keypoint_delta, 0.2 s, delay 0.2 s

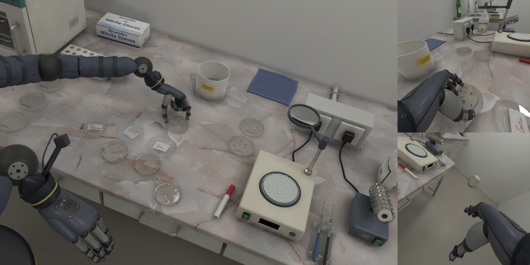R -154 743 387, 0 100 0, 93 0 -36, 96, tips 15 -12 123, 21 106 124, 4 106 125, -13 107 122, -28 104 102. L 37 957 982, 18 82 -54, -95 0 -32, 43, tips 15 -6 124, 15 -85 125, 6 -44 71, -10 -41 62, -21 -39 57. Camera 989, 9 72 69, 99 -12 0

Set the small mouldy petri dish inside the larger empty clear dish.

R500500500 L501501500503500502495500499t500499500i501502500m500500501r500500500l500500500
